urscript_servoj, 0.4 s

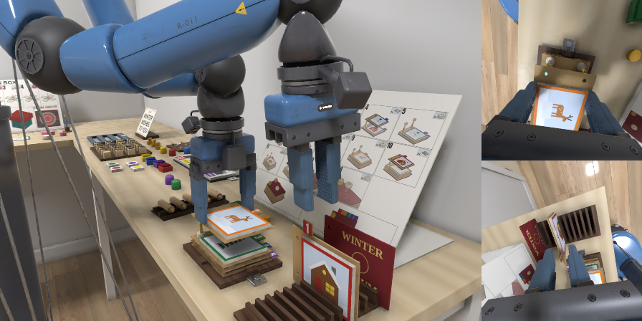R joints 7 35 72 4 -103 -130, 648 -269 167, 8 7 -99, -83 -55 -10, 24. L joints -40 34 60 0 -93 -9, 505 -137 86, 0 0 -100, 75 66 0, 77. Torso joints 794. Base. Camera 633 -674 317, -18 95 -26, 98 18 -2
servoj([0.1220, 0.6123, 1.2526, 0.0764, -1.7918, -2.2616]) # right
rq_move(191) # right
servoj([-0.6932, 0.5897, 1.0426, 0.0008, -1.6317, -0.1586]) # left
rq_move(46) # left
set_torso([0.794])
set_base([0.000, 0.000, 0.0000])

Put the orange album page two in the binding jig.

servoj([0.1226, 0.6133, 1.2502, 0.0767, -1.7906, -2.2621]) # right
servoj([-0.6902, 0.5590, 1.0627, 0.0007, -1.6212, -0.1618]) # left
rq_move(53) # left
